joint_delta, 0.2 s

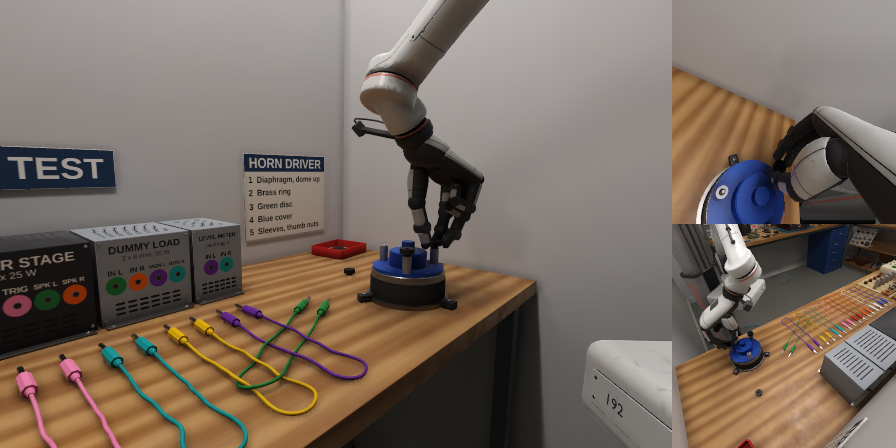R joints 50 13 114 -63 77 98, 261 -450 914, 1 0 -100, -85 -53 0, 17, tips 21 46 177, 34 84 178, 9 84 178, -14 60 80, -31 59 73. Torso joints 465. Base. Camera 422 260 1038, 4 -99 -14, -100 -4 0

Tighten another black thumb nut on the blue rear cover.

R516598365525711572485t502515496i499494498m500495498r499502499l501499500 B500500500
